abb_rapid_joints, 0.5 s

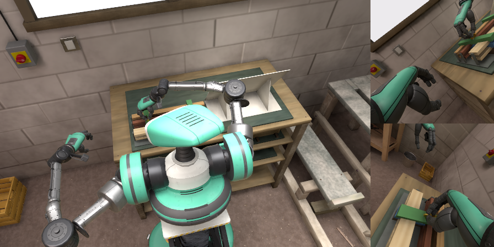R joints 119 19 -97 93 110 -51 -7, 479 119 131, 0 0 -100, 21 98 0, 2, tips 16 38 123, 23 53 124, 6 58 125, -10 43 57, -22 42 52. L joints 91 135 -79 131 137 -34 -46, 375 419 138, 39 -15 -91, -85 31 -41, 42, tips 15 -18 125, 24 -76 125, 6 -75 125, -10 -41 66, -22 -39 59. Torso joints 176. Base. Camera -465 90 1141, 64 -12 -76, -22 -97 -4
T_ROB_R: MoveAbsJ [119.4,19.3,-96.8,92.8,110.2,-51.5,-7.0], vmax, fine, tool0;
T_ROB_R: g_MoveTo 2.3;
T_ROB_R: Set_thumb [16.1,38.2,123.2];
T_ROB_R: Set_index [22.6,52.7,124.4];
T_ROB_R: Set_middle [6.2,58.3,125.2];
T_ROB_R: Set_ring [-10.3,43.0,57.4];
T_ROB_R: Set_little [-22.2,41.7,52.0];
T_ROB_L: MoveAbsJ [90.8,134.7,-79.4,131.3,136.9,-33.6,-45.6], vmax, fine, tool0;
T_ROB_L: g_MoveTo 42.2;
T_ROB_L: Set_thumb [15.0,-18.2,124.6];
T_ROB_L: Set_index [23.7,-75.6,125.1];
T_ROB_L: Set_middle [5.8,-75.2,125.0];
T_ROB_L: Set_ring [-10.0,-40.5,65.9];
T_ROB_L: Set_little [-21.7,-39.3,59.1];
Set_torso [175.8];
Set_base [0.0,0.0,0.0];

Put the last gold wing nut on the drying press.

T_ROB_R: MoveAbsJ [119.3,19.3,-96.9,92.8,110.2,-51.4,-7.0], vmax, fine, tool0;
T_ROB_R: g_MoveTo 22.0;
T_ROB_R: Set_thumb [16.0,24.1,123.8];
T_ROB_R: Set_index [23.1,67.5,125.1];
T_ROB_R: Set_middle [6.2,68.9,125.1];
T_ROB_R: Set_ring [-10.2,42.4,58.5];
T_ROB_R: Set_little [-22.3,41.7,52.0];
T_ROB_L: g_MoveTo 41.8;
T_ROB_L: Set_thumb [15.3,-18.3,123.9];
T_ROB_L: Set_index [23.4,-75.7,125.8];
T_ROB_L: Set_ring [-10.0,-40.5,66.0];
T_ROB_L: Set_little [-21.5,-39.3,59.1];
